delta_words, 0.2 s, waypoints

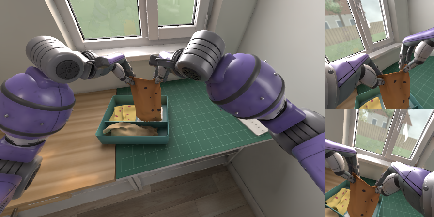R -19 235 384, -36 89 27, -6 -31 95, 0, tips 15 39 125, 22 51 126, 3 52 127, -13 47 122. L -108 240 384, 40 88 25, -7 31 -95, 0, tips 15 -39 125, 22 -52 126, 2 -47 125, -12 -47 122. Base. Head 2 45. Camera 514, 0 71 71, 100 0 0

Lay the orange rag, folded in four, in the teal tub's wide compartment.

R down 7 away 1t502520492i498488495m501493496r500500500 L down 8 away 1 open 1t505465482i497523489m503509495r500500500 B500500500 E499500
